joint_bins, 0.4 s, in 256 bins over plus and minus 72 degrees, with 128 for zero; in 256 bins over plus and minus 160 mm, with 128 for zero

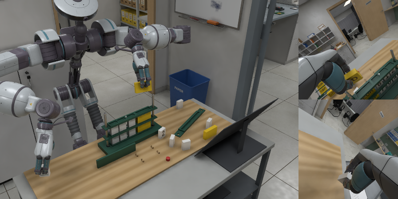R joints 127 71 -110 112 50 -82 74, 694 -488 124, -12 -21 -97, 85 -52 0, 14, tips 22 39 153, 30 73 154, 6 74 155. L joints 118 54 -77 137 54 -82 72, 613 91 311, 23 -7 -97, -95 20 -24, 14, tips 22 -39 152, 30 -74 154, 6 -74 154. Torso joints 454. Base. Camera 1683 -666 988, -69 52 -51, 60 80 0

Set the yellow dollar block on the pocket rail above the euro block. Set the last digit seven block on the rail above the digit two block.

128 128 128 128 128 128 128 0 128 128 128 128 128 128 128 128 128 129 117 110 125 114 113 150 0 128 128 128 128 128 128 128 128 128 129 128 128 128
